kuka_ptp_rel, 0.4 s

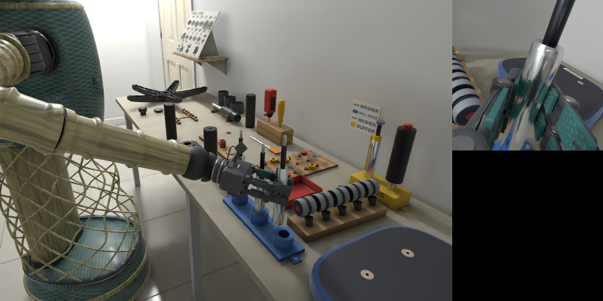R joints 97 68 54 108 -16 54 118, 850 -499 166, 96 -23 -18, -23 -97 0, 26. Torso joints 600. Base. Camera 755 -1142 561, -6 91 -42, 100 6 0

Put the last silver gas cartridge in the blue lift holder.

PTP_REL {A1 -1.82, A2 -1.58, A3 0.03, A4 -3.77, A5 -1.85, A6 -1.49, A7 2.83}
GRIP(0.0)
